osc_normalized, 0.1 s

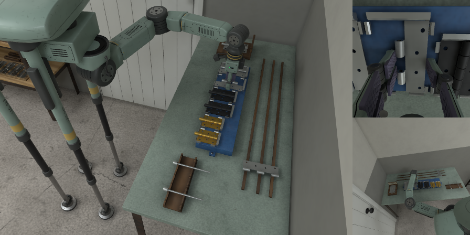R 743 210 50, 1 6 -100, -15 -99 -6, 46. Base. Camera 655 -766 869, -11 66 -75, 99 16 0

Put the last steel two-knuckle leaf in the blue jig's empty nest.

[0.000, 0.000, 0.000, 0.000, 0.006, 0.000, -0.01, 0.000, 0.000, 0.000]
